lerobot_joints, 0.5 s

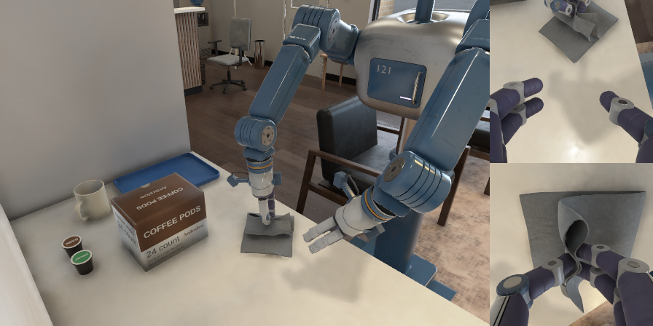R joints 117 -18 65 19 -51 142, 682 -47 59, -5 11 -99, -74 -67 -4, 0, tips 0 -4 143, 12 10 146, -12 9 147. L joints 123 6 71 38 -59 -39, 698 137 133, -1 -57 -82, -98 15 -9, 60, tips 0 39 145, 12 -38 147, -12 -38 147. Torso joints 833. Camera 1153 421 595, -57 -66 -49, -75 66 -3
{"right_j1.pos": 117.4, "right_j2.pos": -18.2, "right_j3.pos": 64.5, "right_j4.pos": 18.5, "right_j5.pos": -50.7, "right_j6.pos": 142.5, "right_grip.pos": 0, "right_thumb_x.pos": 0.0, "right_thumb_y.pos": -4.2, "right_thumb_z.pos": 143.3, "right_index_x.pos": 11.5, "right_index_y.pos": 10.0, "right_index_z.pos": 146.3, "right_middle_x.pos": -11.5, "right_middle_y.pos": 9.0, "right_middle_z.pos": 146.6, "left_j1.pos": 122.8, "left_j2.pos": 5.8, "left_j3.pos": 70.9, "left_j4.pos": 38.2, "left_j5.pos": -58.7, "left_j6.pos": -38.5, "left_grip.pos": 47, "left_thumb_x.pos": 0.0, "left_thumb_y.pos": 39.0, "left_thumb_z.pos": 145.2, "left_index_x.pos": 11.5, "left_index_y.pos": -37.7, "left_index_z.pos": 146.7, "left_middle_x.pos": -11.5, "left_middle_y.pos": -37.9, "left_middle_z.pos": 146.5, "t1.pos": 833.0}

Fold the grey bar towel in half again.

{"right_j1.pos": 113.5, "right_j2.pos": -18.6, "right_j3.pos": 63.3, "right_j4.pos": 21.4, "right_j5.pos": -40.9, "right_j6.pos": 140.3, "right_grip.pos": 0, "right_thumb_x.pos": 0.0, "right_thumb_y.pos": 1.8, "right_thumb_z.pos": 140.8, "right_index_x.pos": 11.5, "right_index_y.pos": 2.1, "right_index_z.pos": 143.4, "right_middle_x.pos": -11.5, "right_middle_y.pos": 0.1, "right_middle_z.pos": 143.6, "left_j1.pos": 122.9, "left_j2.pos": 5.7, "left_j3.pos": 71.0, "left_j4.pos": 38.4, "left_j5.pos": -58.7, "left_j6.pos": -38.6, "left_grip.pos": 48, "left_thumb_x.pos": 0.0, "left_thumb_y.pos": 39.2, "left_thumb_z.pos": 145.2, "left_index_x.pos": 11.5, "left_index_y.pos": -38.0, "left_index_z.pos": 146.7, "left_middle_x.pos": -11.5, "left_middle_y.pos": -38.3, "left_middle_z.pos": 146.5, "t1.pos": 833.0}
